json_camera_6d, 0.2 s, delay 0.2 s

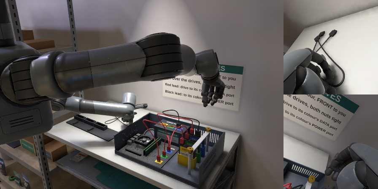R 272 31 950, -7 91 41, 73 -24 65, 19, tips 17 29 123, 25 65 124, 6 64 125, -13 41 67. L -70 179 1352, 3 94 34, 26 32 -91, 5, tips 18 -31 108, 25 -61 109, 6 -44 75, -13 -40 67. Base. Camera 636, -3 -94 -34
{"right": {"position": [0.272, 0.031, 0.950], "rotation": [-0.685, -0.347, 0.640, 0.725, -0.238, 0.646], "gripper": 0.019, "thumb": [0.017, 0.029, 0.123], "index": [0.025, 0.065, 0.124], "middle": [0.006, 0.064, 0.125], "ring": [-0.013, 0.041, 0.067]}, "left": {"position": [-0.070, 0.179, 1.352], "rotation": [0.966, -0.114, 0.231, 0.256, 0.319, -0.913], "gripper": 0.005, "thumb": [0.018, -0.031, 0.108], "index": [0.025, -0.061, 0.109], "middle": [0.006, -0.044, 0.075], "ring": [-0.013, -0.040, 0.067]}, "base": [0.000, 0.000, 0.000]}

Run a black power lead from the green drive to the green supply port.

{"right": {"position": [0.272, 0.031, 0.950], "rotation": [-0.685, -0.347, 0.640, 0.725, -0.238, 0.646], "gripper": 0.019, "thumb": [0.017, 0.029, 0.123], "index": [0.026, 0.065, 0.124], "middle": [0.006, 0.065, 0.125], "ring": [-0.013, 0.040, 0.066]}, "left": {"position": [-0.070, 0.194, 1.356], "rotation": [0.966, -0.117, 0.233, 0.258, 0.319, -0.912], "gripper": 0.005, "thumb": [0.017, -0.031, 0.108], "index": [0.025, -0.061, 0.109], "middle": [0.006, -0.044, 0.075], "ring": [-0.013, -0.041, 0.067]}, "base": [0.000, 0.000, 0.000]}
